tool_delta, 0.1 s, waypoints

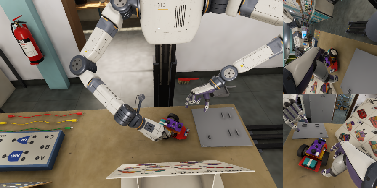R 45 713 469, 28 90 35, 84 -5 -54, 50, tips 15 3 124, 15 91 125, 6 43 74, -10 40 65, -21 40 58. L 231 671 572, -18 85 -50, 93 -1 -36, 51, tips 15 -2 124, 15 -92 125, 6 -44 74, -10 -40 66, -21 -39 59. Base. Camera 771, -5 70 72, 100 7 0

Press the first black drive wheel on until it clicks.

R505478477495484499501t499499500i500500500m500500500r500500500l500500500 L494533498496503495499t500500500i500500500m500500500r500500500l500500500 B500501500
